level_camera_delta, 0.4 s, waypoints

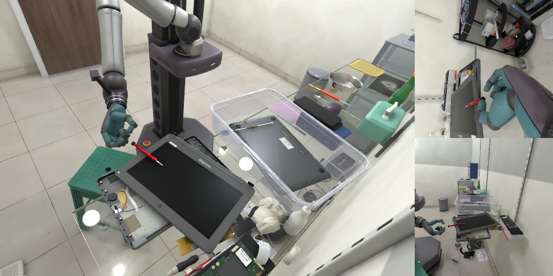R -167 468 453, 78 -5 -63, -53 50 -69, 9, tips 18 29 106, 18 64 108, 6 43 74, -10 40 66, -21 39 59. Camera 503, 8 70 71, 99 -12 0

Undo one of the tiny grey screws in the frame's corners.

R504520499500500499501t500500500i500500500m500500500r500501500l500500499
